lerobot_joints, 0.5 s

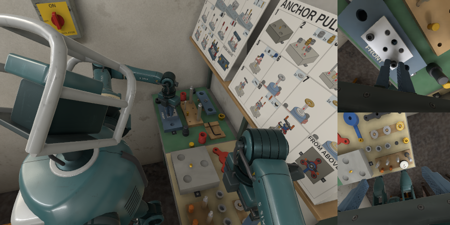R joints 116 33 -89 107 -65 98 -104, 383 -97 1122, 0 0 -100, 0 -100 0, 110. L joints 98 100 -109 116 -96 81 59, 303 469 893, 0 0 -100, 67 -74 0, 16. Torso joints 387. Base. Camera 202 -268 1605, 9 72 -69, 99 -16 -3
{"right_j1.pos": 115.8, "right_j2.pos": 32.8, "right_j3.pos": -88.8, "right_j4.pos": 106.9, "right_j5.pos": -64.7, "right_j6.pos": 97.9, "right_j7.pos": -103.8, "right_grip.pos": 100, "left_j1.pos": 98.5, "left_j2.pos": 100.3, "left_j3.pos": -109.2, "left_j4.pos": 116.5, "left_j5.pos": -96.0, "left_j6.pos": 81.1, "left_j7.pos": 58.9, "left_grip.pos": 14, "t1.pos": 387.2, "forward.pos": 0.0, "left.pos": 0.0, "turn_left.pos": 0.0}

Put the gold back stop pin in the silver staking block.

{"right_j1.pos": 115.8, "right_j2.pos": 32.8, "right_j3.pos": -88.8, "right_j4.pos": 106.9, "right_j5.pos": -64.7, "right_j6.pos": 97.8, "right_j7.pos": -103.8, "right_grip.pos": 100, "left_j1.pos": 98.9, "left_j2.pos": 100.6, "left_j3.pos": -107.9, "left_j4.pos": 116.8, "left_j5.pos": -95.3, "left_j6.pos": 82.8, "left_j7.pos": 58.5, "left_grip.pos": 24, "t1.pos": 387.2, "forward.pos": 0.0, "left.pos": 0.0, "turn_left.pos": 0.0}
